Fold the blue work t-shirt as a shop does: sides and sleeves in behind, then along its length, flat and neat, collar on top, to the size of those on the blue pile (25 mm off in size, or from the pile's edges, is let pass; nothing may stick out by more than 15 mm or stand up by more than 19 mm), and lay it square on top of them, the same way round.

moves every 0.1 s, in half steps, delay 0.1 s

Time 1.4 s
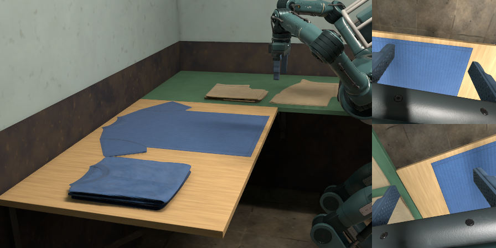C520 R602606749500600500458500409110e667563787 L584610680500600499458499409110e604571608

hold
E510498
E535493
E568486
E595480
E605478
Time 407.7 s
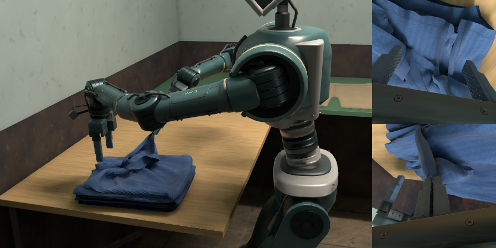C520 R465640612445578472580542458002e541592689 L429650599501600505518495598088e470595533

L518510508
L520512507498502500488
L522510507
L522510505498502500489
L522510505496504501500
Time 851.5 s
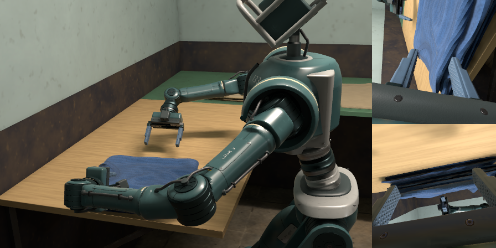C520 R469663644481559422597500476108e555619689 L442650543522534591492594466046e495619457

L540500494
L540500495
L539500500
L535502505
L530502511
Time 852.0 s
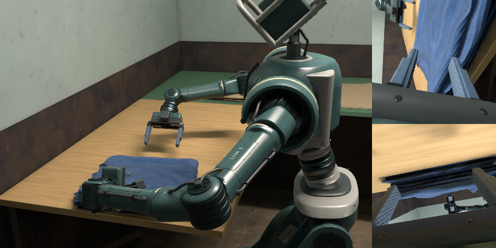C520 R469663644481559422597500476108e555619689 L452650542522534591492594466046e501616450

L526504512
L522504513
L515504510
L510502508
hold
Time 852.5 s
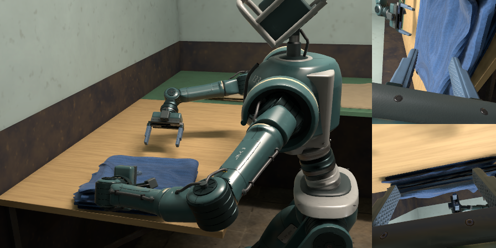C520 R469663644481559422597500476108e555619689 L459651545522534591492594467046e504616448

hold
hold
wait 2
L502502499
L504504499
L504506501e499494498
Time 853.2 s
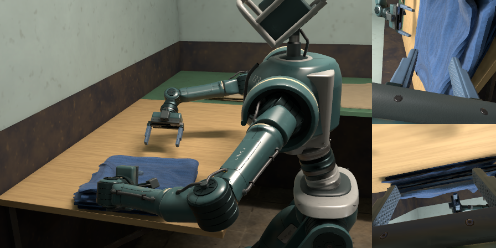C520 R469663644481559422597500476108e555619689 L460651545523534591492594467046e504616448

L506508500501500502500
L506508500
L508510500
L506510500
L506512500
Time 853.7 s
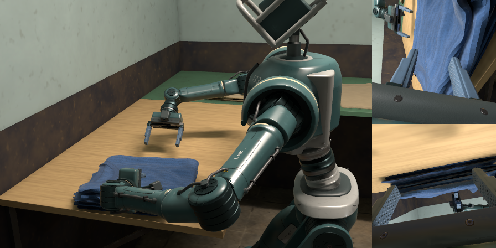C520 R469663644481559422597500476108e555619689 L461653545522534591492594467046e505616448

L505512503
L505510503
L503510503
L503512503
L503512503
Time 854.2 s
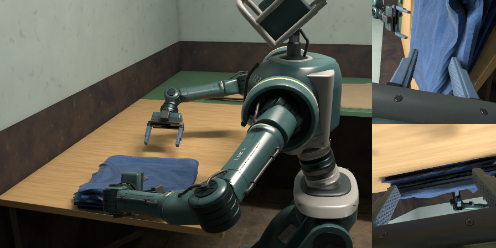C520 R469663644481559422597500476108e555619689 L462656546522534591492594467046e505617448

L502510501
L502508501
L501508502
hold
hold
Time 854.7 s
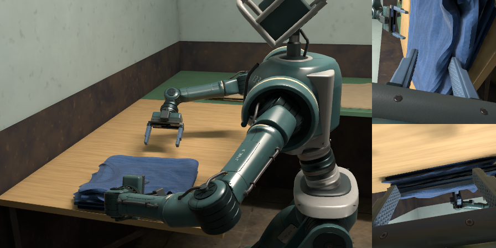C520 R469663644481559422597500476108e555619689 L463658547522534591492594467046e505618448

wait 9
L501500502
L501500504
L502500506
L502500508
L503500510
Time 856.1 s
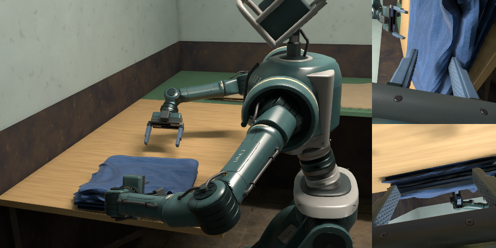C520 R469663644481559422597500476108e555619689 L463658547522534591492594467046e505618449

L503502510
L503502510
L503500510
L503500510
L503502510
